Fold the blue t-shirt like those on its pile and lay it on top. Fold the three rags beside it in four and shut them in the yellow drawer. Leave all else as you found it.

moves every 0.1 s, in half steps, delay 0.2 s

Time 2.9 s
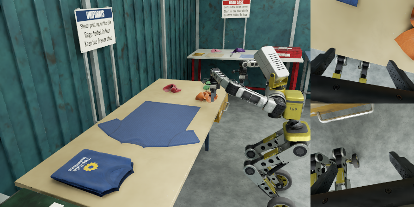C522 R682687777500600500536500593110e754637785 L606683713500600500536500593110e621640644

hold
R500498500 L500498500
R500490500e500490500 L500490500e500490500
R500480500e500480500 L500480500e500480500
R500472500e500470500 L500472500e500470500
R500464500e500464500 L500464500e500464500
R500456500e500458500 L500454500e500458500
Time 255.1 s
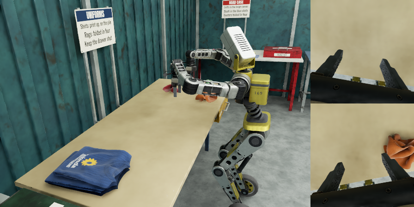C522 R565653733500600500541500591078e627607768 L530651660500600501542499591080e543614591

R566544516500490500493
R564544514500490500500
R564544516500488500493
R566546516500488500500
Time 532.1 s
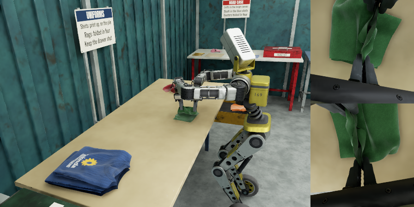C522 R560687661488599494540511591007e592642732 L538687672509600500460504409003e541629601

R491528475498500500500 L492528477504500500500
R490528477 L490528477
R490528477e496506478 L489528475502498500500
R492526479498500502500 L492528477
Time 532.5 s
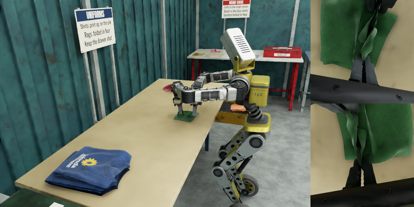C522 R558693656488599493540512591007e591645727 L535693667510599502460506409003e541632595

R495516486 L495516486502500500500
hold
L500500500
hold
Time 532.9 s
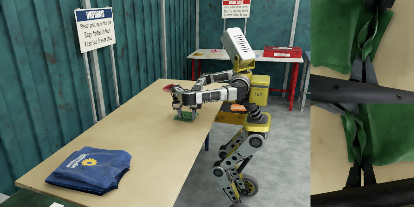C522 R557697653487599492540512591007e591646724 L534697664510599503460507409003e542633592

R498500500 L498500502
R489496507500506498500 L489498513498508500500
R479494514500512498509 L480498522496514498510
R481498508500510500500 L481500514496510498500
R488502497500504500510 L488504499498504500520
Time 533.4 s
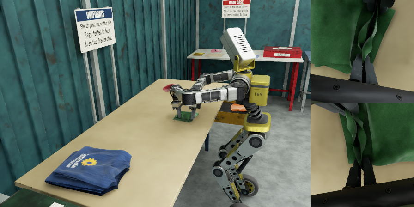C522 R554696655487599493543512589016e591646725 L532697666511599501455506411005e541633596

R493502489496500502500 L493504487
R493500487490500505500 L490504485
R490500481487498507500 L488502479
R485500471487498507500 L485502473
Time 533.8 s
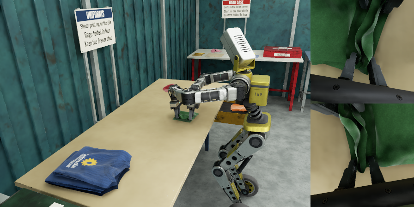C522 R552697653485598490545516588026e591647724 L530697665511599500454505411026e541634595

R483498468487498507500 L483500468
R485498467487498507500 L483500468
R485498469485500508500 L483500470e505492473
R485496471487500507500 L485500471
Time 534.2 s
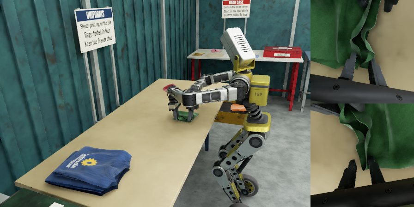C522 R549696647480596480542527587026e591649723 L526698659511599500454505411026e542634590

R490488481490500505500 L488488481
R495478490 L493476491
R500472498498500500500 L496470498
R500470502498498500504 L498470500500500500505
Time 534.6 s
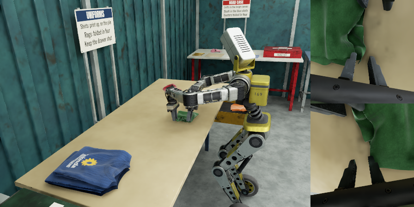C522 R547694642477593473541535584026e591650722 L524695654511599500454505411025e543632587

R507476513502498500500 L499472506
R517480524506500499505 L501476514500500498508
R523482530508500499500e500478520 L502478518
R523482532510500497504 L500476518500500498505
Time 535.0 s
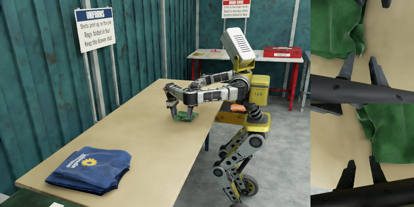C522 R548688645477594474541533585035e591647724 L524689656511599500454505411035e542630588

R521482532510500497500 L500476518500500498500
R521482532508500497505 L502478516500500498505
R523482532508500497500 L502478516500500498500
R523482530510500497504 L500478518500500498505
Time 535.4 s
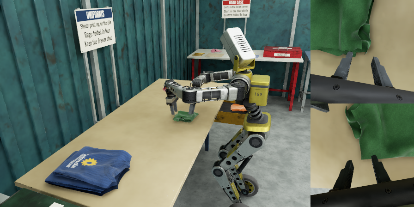C522 R553684652479596480541527587044e591643729 L524684659513599500454506411045e542628592

R521482532510500499500 L500476518500500498500
R521482532510498497505 L500476516500500498504
R521482532508498497500 L502478516
R521482530508500497504 L502478516500500498505e500484516
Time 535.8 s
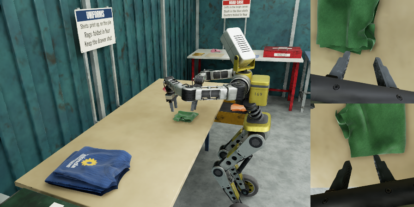C522 R558680659480597487541520589053e592640733 L524679663514599500454506411054e541626595

R523482530510500497500 L502478518500500498500
R521484528508500499500 L500478516500500498500
R512490519506500499500 L501488510
hold
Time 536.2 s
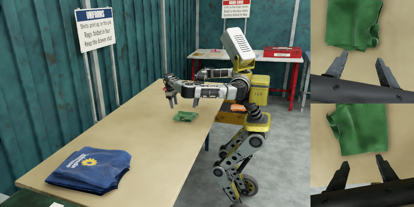C522 R563677665481598492541515590057e594637737 L524674667516599500454507411059e541624599

hold
hold
R495504509500502496500 L488498481502490502500
R490508517499502494500 L478494462506480503500
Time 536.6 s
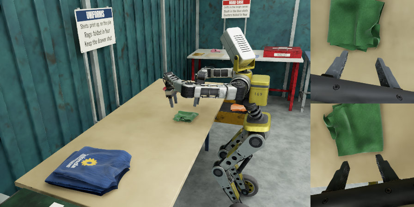C522 R563676666482598494541513590057e594636737 L524674667516599500454507411059e541623600

R488510521501502494500 L473494452508476503500
R488510521501504494500 L475494454508478503500
R488510521501504494500 L474494456509478505500
R488508521503502494500 L473494454509478505500
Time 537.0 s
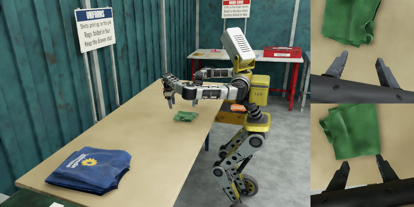C522 R561678670486599495544511589057e595638739 L519673658513599507468511406059e542624589

R488508521503502494500 L475494454508478503500e515498450
R488510519502504496500 L476494456508478503503e517496452
R488512517500504496500 L484496465506476499500
R485512516500502496500 L495498474506474495500
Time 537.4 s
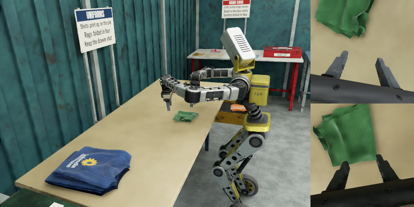C522 R558680675490599496546508588057e595638740 L513671648508598515484517403062e546624578

R485512514500500496500 L502500480505472493500
R487512513500500496500 L502502480505474493503
R487512513500500496500 L502500480505474493500
R485512514500502496500 L502500480505474493500
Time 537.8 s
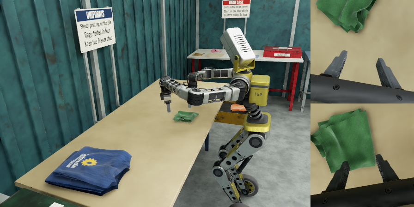C522 R555682678493600496547507588057e596640741 L513671643508597521504521402065e548625572

R485512512500502496500 L502500480505474493500
R485512512 L500500480505474491504
R485512512500500496500 L500500480505472491500
R487512511 L502500480505472493500
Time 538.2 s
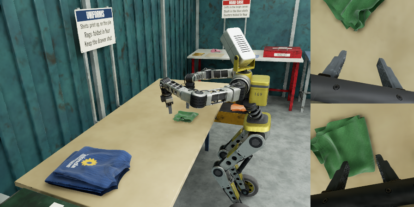C522 R552685680496600496548506588057e596641741 L513671639509596527525524406069e551626566

R493516507 L504500481505474491500
R496522502e500502500 L504500483505474487500
R498524502 L505500485503474488500
R500522500 L507500485503474488500
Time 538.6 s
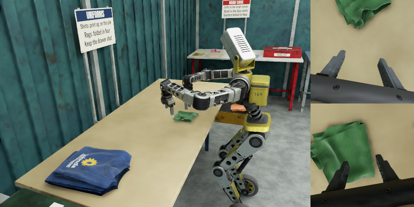C522 R550689682498600495548505588057e596642741 L514671635509594532545525414069e554627562

R502522500 L507500485503474488500
R500522500 L506500483503474488500e514494482
R500524500 L507500485503474488500
R500522500 L505500487503476488500
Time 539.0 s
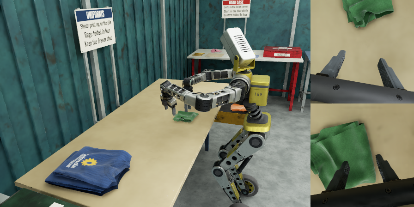C522 R550694682498600495548505588057e597644741 L515671632511593536563521425069e557627558

R500514500 L503500492503484492500
R500504500
hold
hold
